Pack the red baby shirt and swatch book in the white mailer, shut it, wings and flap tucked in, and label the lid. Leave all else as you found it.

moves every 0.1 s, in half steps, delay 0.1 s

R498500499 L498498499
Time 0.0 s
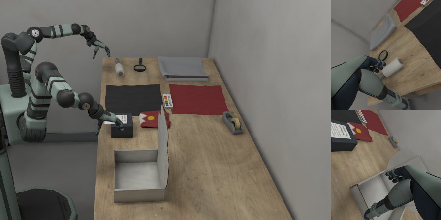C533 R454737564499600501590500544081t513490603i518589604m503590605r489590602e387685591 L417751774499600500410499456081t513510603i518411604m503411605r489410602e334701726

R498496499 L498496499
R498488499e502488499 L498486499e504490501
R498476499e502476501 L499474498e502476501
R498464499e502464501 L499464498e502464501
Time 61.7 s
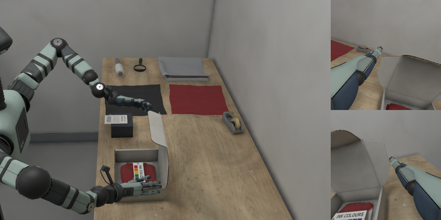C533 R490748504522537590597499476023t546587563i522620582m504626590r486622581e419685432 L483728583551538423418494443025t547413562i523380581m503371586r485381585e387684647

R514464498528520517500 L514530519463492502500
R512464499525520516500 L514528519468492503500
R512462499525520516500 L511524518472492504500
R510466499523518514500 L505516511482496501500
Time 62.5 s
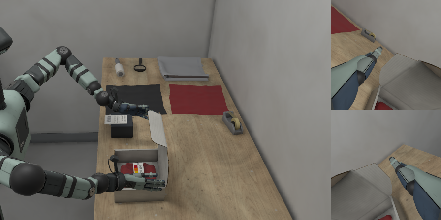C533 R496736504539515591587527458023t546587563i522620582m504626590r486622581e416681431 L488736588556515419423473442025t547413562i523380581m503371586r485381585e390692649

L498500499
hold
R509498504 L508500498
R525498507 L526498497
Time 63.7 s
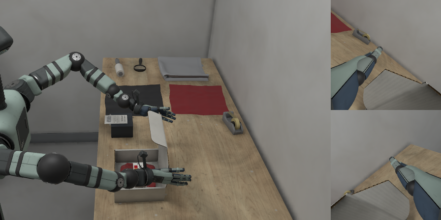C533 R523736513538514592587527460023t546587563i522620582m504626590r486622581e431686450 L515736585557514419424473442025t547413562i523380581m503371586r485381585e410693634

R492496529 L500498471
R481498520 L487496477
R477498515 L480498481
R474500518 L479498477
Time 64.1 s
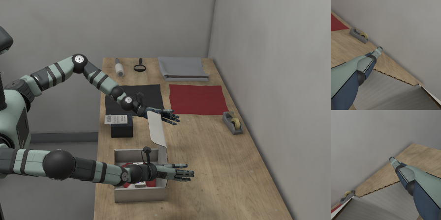C533 R523736517538514591587527459023t546587563i522620582m504626590r486622581e431685451 L515736581557514419424473441025t547413562i523380581m503371586r485381585e411693633

R472500519 L478500473
R471500521t501500500 L477498469
R470500525 L476498467
R469500528t501499500 L477498465502500501500
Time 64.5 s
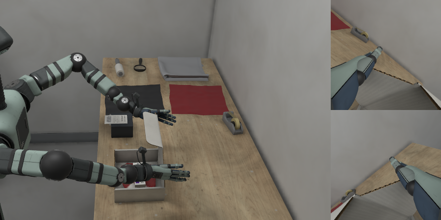C533 R518736517538514592587527460023t547587562i522620582m504626590r486622581e430684449 L511736580557513419424473442025t547412562i523380581m503371586r485381585e409692634

R473502520t498500500 L480502473
R475504514 L479502479
R476504511t498501500 L478502481t499500501
R476502509t497501500 L478502481
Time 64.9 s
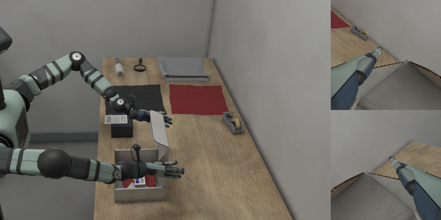C533 R513736521538514592587527460023t546588562i522620582m504626590r486622581e430683449 L507736575557514419424473441025t547413562i523380581m503371586r485381585e408691635

R473500514500500500500t501499500 L477502479
R470500519t501499500 L476502476t500501500
R470498525t500499500 L477502469500502500500t501500500
R473498529500498500500t501499500 L479500464t500500499
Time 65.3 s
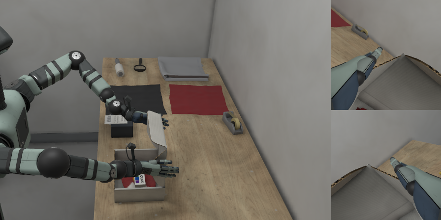C533 R508737523538514592587528460023t546587562i522620582m504626590r486622581e429681450 L503736572557515419424473441025t546413563i523380581m503371586r485381585e408690634

R476498532500496500500 L483498463500502500500
R478498533t501500500 L487498462500504500500
R482498532499498498500t502500500 L492500465t499500500
R485500527499496498500 L493500469501502498500
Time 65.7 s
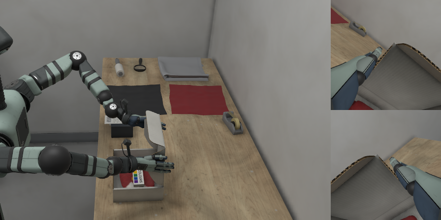C533 R504737530536514592588528462024t546587562i522620582m504626589r486622581e430681453 L500737564555514418423472443025t546413562i523380581m503371586r485381585e410690632

R478504519500496492500t500500501 L485504475502504491500
R467510514501496483500t501499502 L471510477503506482500
R455518511502492477500t500499503m500502498 L458516479503506476500
R451524510500490471500m500502498 L453520480504508472500t501501503r499500499
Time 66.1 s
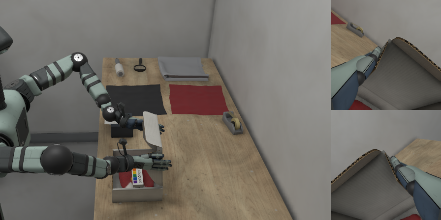C533 R501737531536511592590522462023t547589559i522620582m504628587r486622581e431683453 L497738562556512418421479443023t545411560i523380581m503371586r486377581e411692632

R450528506500488471500t500497505m499501498 L453526482504512472500
R451530504499488473500t500497506m499501498 L454530484507512473500r498501500
R452532501496486478500t499497507r499500501 L453530489509514481500t500503505r497501500
R452532501491482484500t498497507 L454530491511518488500t500503506r497501500
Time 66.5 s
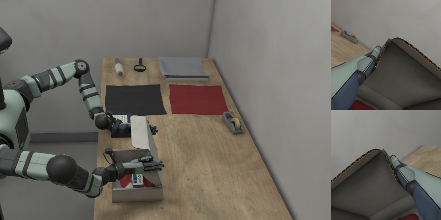C533 R492742530534504594594503466024t549589558i522620582m504629585r486622581e434693453 L489742561554504416416497445023t547411559i523380581m503371586r487377580e413702632

R454532499485480490500t497497507m499500499 L456530492515520496500r497502500
R458534498478478496500t497497508m499501497r500499500 L458532491521522500500t499503506
R462532499471478500500t496497508m499500498 L462530492529522506500t499504507r498500498
R465532502466478504500t495498508m498500497r500499500 L467530493532522511500r499502499
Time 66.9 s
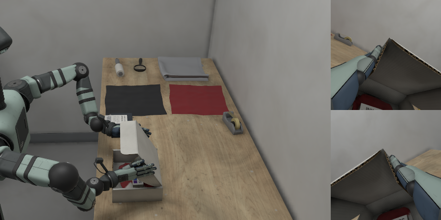C533 R483748527525510596597493476025t550587560i522620582m504629586r485622582e434698451 L480748562546510412411507455023t548411559i523380581m503371586r484378580e411705635

R470530503462480507500t495496509m499502495 L473526493535520515500t497504509r501502503
R476526503461480509500t497496509m500502496 L479524493536520517500r502501502
R485518500461480509500t498495509m501500501 L484516496534520517500t499505510e485436498
R493506496464478511500t501494509m501500502r500503496 L488506501532520518500t502507510r501501502
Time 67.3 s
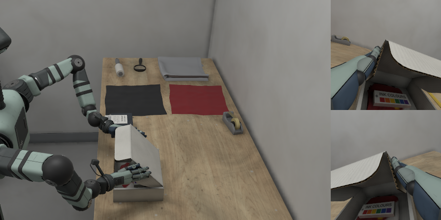C533 R478753524515532594599492488023t542590560i522620582m503630583r485620584e432688450 L474753565535532412407508465022t543410559i523380581m503371585r484379582e407696638

R494496493465474510500t504494507m501498503r500503497 L488500516525516516500t502507510
R496490493469470507500t508493507 L489498528518510513500t505507509r500500501
R498486492472466504500t510494505m500499501r500503497 L483480536517510510500t506507507r500499499
R499482490472466504500t509494504 L473454535520514505500t507506504
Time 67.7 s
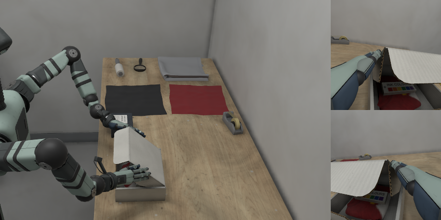C533 R477754521499551586600496504025t539587566i522620582m504629586r485622582e427675453 L472754569525548416404503473025t541413566i523380581m503371586r485380583e401686639

R497482484474466503500t506496502 L463428530523520500500t507505502r500499499
R499484482476468503500t504499498 L456416521526522497500t504498495
R505486482478468502500 L459416510530524495500t500495493
R510488483478468502500t500504495 L462426499530526497500
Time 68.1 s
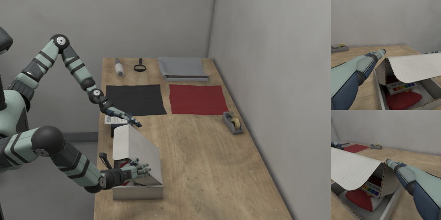C533 R476751518477565572596502528030t548582569i522620582m504629586r486622582e424668457 L465742576515561422401506486030t548418569i523380581m503371586r485378582e387672641

R511490486478468502500t498504495 L469442486530526497500t498497497
R510490491478468502500t497504496 L472458477530526497500
R509488495478470502500 L474470468529526498500
R509486502478470502500 L477480465528524496500
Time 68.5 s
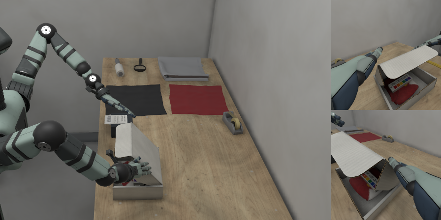C533 R479749515459576551585511551026t547586563i522620582m504629586r486622582e426667464 L457729574502578437401509509025t547413563i523380581m503371586r485378582e377656632

R508486512478468502500 L482488466530524495500
R507486525478468502500 L487492468530526495500
R506484536478470502500 L490494474528526496500
R505482546478470504500 L491494478528524496500
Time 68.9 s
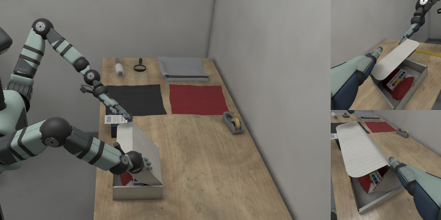C533 R480746517448581527571523567025t547587563i522620582m504629586r486622582e429670472 L454727568494590456405508529025t546413563i523380581m503371586r485378582e378649622

R502478551480472504500 L493494481528524496500
R500476550482474503500 L493496483530524495500
R496480537486480502500 L493500481530526495500
R495490520492488502500 L494502479528526496500
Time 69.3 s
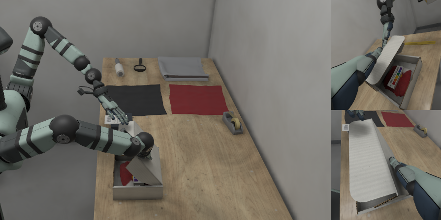C533 R482743526443582507557533575025t546587563i522621581m504629586r486622582e432674479 L453727565491596474411504545025t546413563i523380581m503371586r485378582e379645615

R498496507i501500500 L495506474528524496500
L494508473530524495500
L492510473526522497500
L494508479518516499500
